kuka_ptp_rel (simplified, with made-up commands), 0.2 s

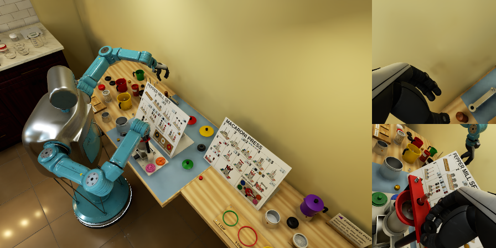R joints 110 35 -79 94 116 -72 -25, 482 -61 228, -1 1 -100, 6 100 1, 19, tips 15 29 124, 24 64 125, 6 63 125. L joints 139 70 -119 98 69 -82 68, 540 477 206, 0 0 -100, -75 -66 -1, 33, tips 15 -23 124, 24 -71 125, 7 -71 125. Torso joints 253. Base. Camera 695 -840 1199, 0 67 -75, 100 -1 0

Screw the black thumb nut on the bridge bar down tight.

R: PTP_REL {A1 3.20, A2 2.09, A3 -3.09, A4 5.42, A5 -5.44, A6 4.61, A7 14.46}
R: GRIP(3.4)
R: SET_thumb({thumb_x 0.5, thumb_y 3.9, thumb_z -1.5})
R: SET_index({index_x -0.6, index_y -2.3, index_z -0.7})
R: SET_middle({middle_x 0.0, middle_y -1.9, middle_z -0.7})
L: PTP_REL {A1 0.17, A2 0.08, A3 0.07, A4 0.06, A5 0.04, A6 -0.14, A7 -0.08}
L: GRIP(32.6)
SET_torso({t1 -0.8})
